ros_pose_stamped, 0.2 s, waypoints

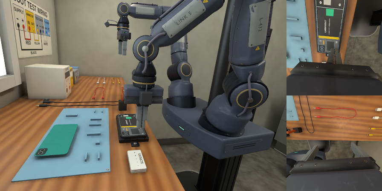R 362 -361 1069, 0 0 -100, 0 -100 0, 110. L 399 154 868, 0 1 -100, -99 10 0, 2. Camera 550 571 1085, -33 -90 -27, -94 32 7
right_pose: {position: {x: 0.3618, y: -0.3607, z: 1.0694}, orientation: {x: 1.000, y: 0.000, z: -0.001, w: 0.000}}
right_gripper: {position: 0.1100}
left_pose: {position: {x: 0.3992, y: 0.1542, z: 0.8680}, orientation: {x: -0.670, y: 0.742, z: 0.002, w: 0.002}}
left_gripper: {position: 0.0021}

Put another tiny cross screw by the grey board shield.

right_pose: {position: {x: 0.3619, y: -0.3609, z: 1.0695}, orientation: {x: 1.000, y: 0.000, z: -0.001, w: 0.000}}
left_pose: {position: {x: 0.3915, y: 0.1365, z: 0.8595}, orientation: {x: -0.670, y: 0.742, z: 0.002, w: 0.000}}
left_gripper: {position: 0.0056}
